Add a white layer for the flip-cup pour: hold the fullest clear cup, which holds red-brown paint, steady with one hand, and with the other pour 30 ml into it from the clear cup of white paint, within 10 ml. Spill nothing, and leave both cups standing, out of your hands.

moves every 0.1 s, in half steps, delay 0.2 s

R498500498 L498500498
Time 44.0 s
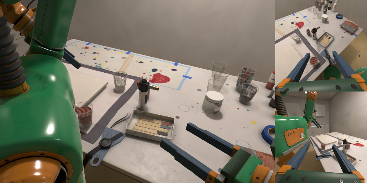C535 R526572319430507571571518568080e526570247 L457568389561576523547488412080e466504362

hold
L495502497498500502500
L493508495495500507500
L488512492490500510500
L483516489485500516500
L479518486482500520500
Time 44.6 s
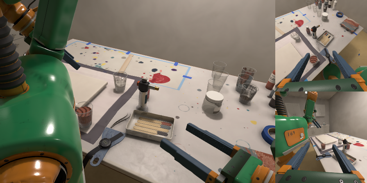C535 R526572319430507571571518568080e526570247 L456569387557580520547487413080e468505363

L473520481479498525500e533522519
L466520477476498530500e538526522
L459518474473498535500e540532524
L455516471472496539500e543538525
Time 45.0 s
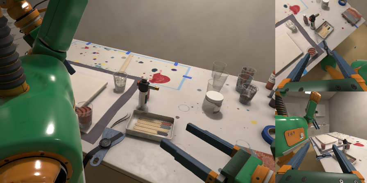C535 R526572319430507571571518568080e526570247 L450574384542591507551483416080e474509367

L448510467469494544500e545544527
L443502464466494549500e545550527
L438494462463492553500e543560527
L436482463462490558500e541568528
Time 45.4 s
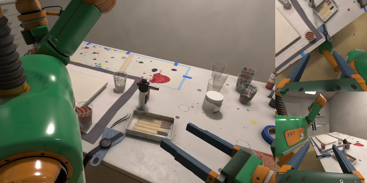C535 R526572319430507571571518568080e526570247 L441576378516598489558482421080e480515371

L436468463460488562500e539576528
L439454464459488566500e535584527
L445442465458488571500e528594525
L458430468457486573500e519600522
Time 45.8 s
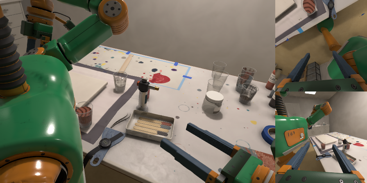C535 R526572319430507571571518568080e526570247 L427569369471585457572490431080e490533379

L473420471455482574500e511604520
L492414475455478574500e498610519
L514412480455476574500e490610510
L536414486453472574500e477610507
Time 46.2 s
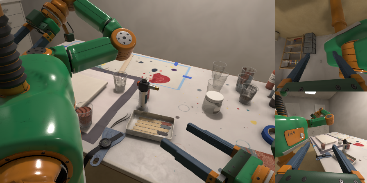C535 R526572319430507571571518568080e526570247 L421555363444548432580508440080e493549382

L554418494455468575500e462610506
L571428505458466579500e449606503
L584442516459466583500e439600495
L594458526461466584500e428592491
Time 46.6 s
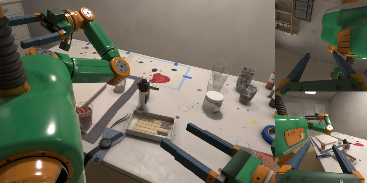C535 R526572319430507571571518568080e526570246 L430537361450491414579535450080e488573384

L602478535464468586500e420582489
L604500545466470587500e411572487
L603522551469470589500e404562484
L596544553470472588500e400548481
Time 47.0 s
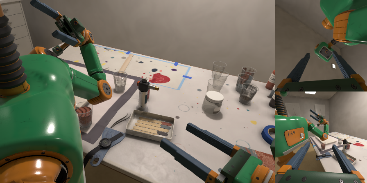C535 R526572319430507571571518568080e526570247 L451529368492446416559565452080e474592382

L584566555470472588500e399536479
L572582556472474588500e397522478
L555596553474476588500e397510480
L536606549474478586500e401500479
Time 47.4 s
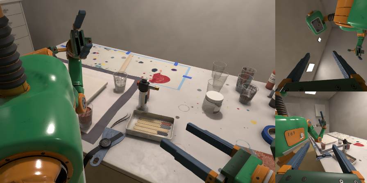C535 R525572319430507571571518568080e526570247 L472541382552443436515580441080e447604377

L516612546475478583500e405490480
L499614541477480579500e410480481
L483612536478482577500e416472484
L470604531481482572500e423466486
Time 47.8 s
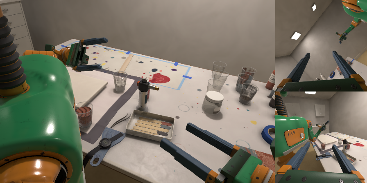C535 R525572319430507571571518568080e526570247 L478561391584471453484568429080e432604374

L457596526483482569500e431462487
L447588522484484565500e438460489
L440578517485486561500e447458491
L437568512486486556500e453458492
